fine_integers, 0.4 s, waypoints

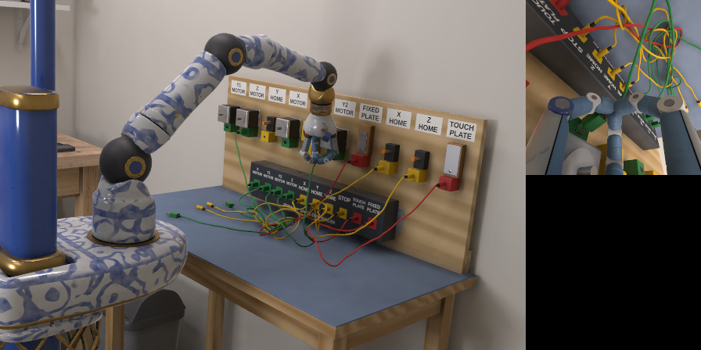R 663 -11 205, 18 13 -97, -44 90 4, 0, tips 0 -7 134, 8 5 131, -6 6 135. Base. Camera -689 -1252 582, 66 71 -23, 74 -67 7
66340,-1101,20476,-6568,28573,1296,27,0,-660,13429,794,463,13084,-646,568,13476,0,0,0

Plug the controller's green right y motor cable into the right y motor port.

66657,-1156,20974,-6107,28321,381,0,0,-44,12930,497,266,12885,253,-94,12796,-2,3,3
